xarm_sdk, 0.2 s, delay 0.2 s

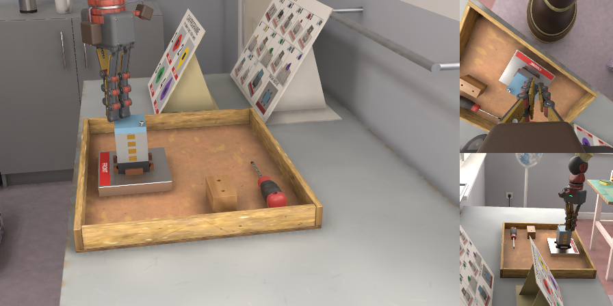R 462 207 135, 0 0 -100, -71 71 0, 7. Base. Camera 616 -842 494, 5 92 -40, 100 -5 0
arm.set_servo_cartesian([462.4, 207.2, 135.0, 179.9, 0.0, -134.8])
arm.set_gripper_position(48)
base.move(0.0, 0.0, 0.0)

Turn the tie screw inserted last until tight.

arm.set_servo_cartesian([461.9, 208.2, 135.3, 179.9, -0.1, -142.8])
arm.set_gripper_position(3)
base.move(0.1, 0.2, 0.0)
